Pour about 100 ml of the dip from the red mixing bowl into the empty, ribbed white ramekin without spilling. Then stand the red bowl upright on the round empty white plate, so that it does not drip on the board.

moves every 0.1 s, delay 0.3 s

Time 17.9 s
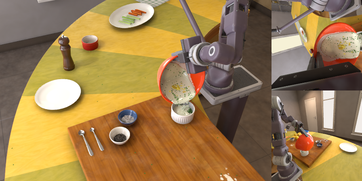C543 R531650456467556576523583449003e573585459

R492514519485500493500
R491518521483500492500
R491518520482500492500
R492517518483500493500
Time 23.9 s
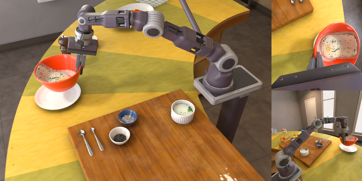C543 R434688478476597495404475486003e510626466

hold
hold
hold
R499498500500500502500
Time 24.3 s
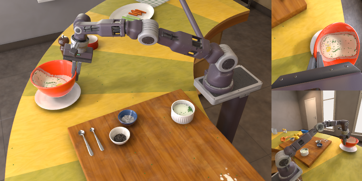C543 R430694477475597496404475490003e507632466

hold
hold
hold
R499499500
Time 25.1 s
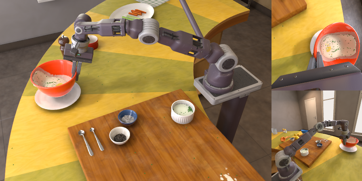C543 R430694478474596496404474490003e508631466

R499506500
R498511500
R498515500
R499515500
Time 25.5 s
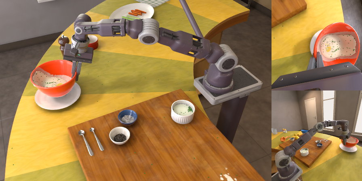C543 R430694478474596496404474490003e507631466

R499513500
R499509500
R499507499
hold
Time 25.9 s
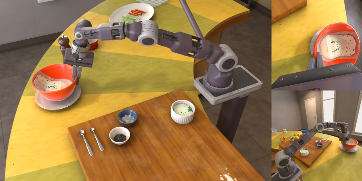C543 R430700478474596496404474490003e507633465

hold
hold
hold
R501503500500499498535
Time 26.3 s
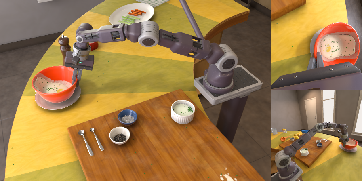C543 R429703478472596496405472490003e507632464

hold
hold
hold
hold
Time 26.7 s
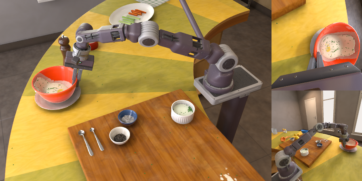C543 R429703478472596496405472490003e507633464

hold
hold
hold
R500499500
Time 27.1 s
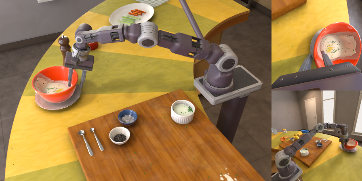C543 R429704477473596496404473490038e507634464

R502494500
R504486500
R507473501
R510462502
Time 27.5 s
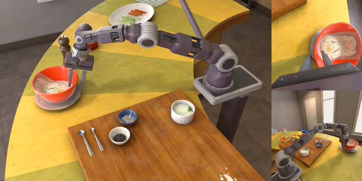C543 R430704477474596496404473490038e507634465

R512456502
R512457502e509484500
R509467501e506490501
R506479500
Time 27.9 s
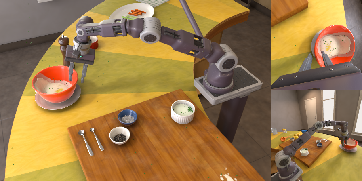C543 R432694478474596496404473490038e509628465

R503490501
hold
R500500500
hold
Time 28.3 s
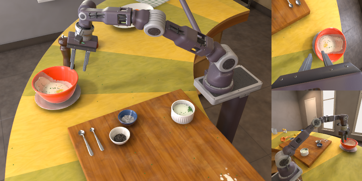C543 R436680478474596496404473490038e513622465

hold
hold
hold
hold
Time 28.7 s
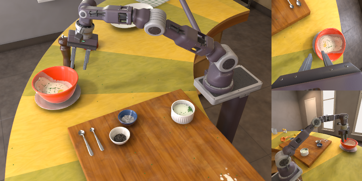C543 R436679478474596496404473490038e513622465

hold
hold
hold
hold
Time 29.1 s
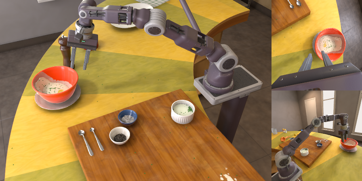C543 R436679478474596496404473490038e513622465

hold
hold
hold
hold
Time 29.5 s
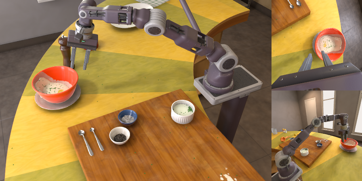C543 R436679478474596496404473490038e513622465

hold
hold
hold
hold
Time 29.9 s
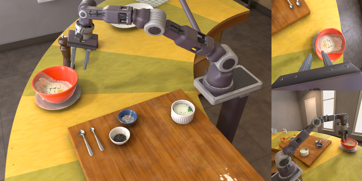C543 R436679478474596496404473490038e513622465

hold
hold
hold
hold
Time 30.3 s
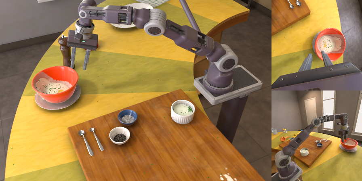C543 R436679478474596496404473490038e513622465

hold
hold
hold
hold
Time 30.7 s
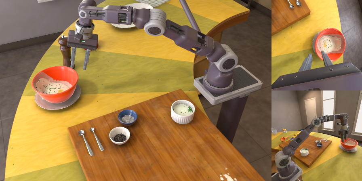C543 R436679478474596496404473490038e513622465

done
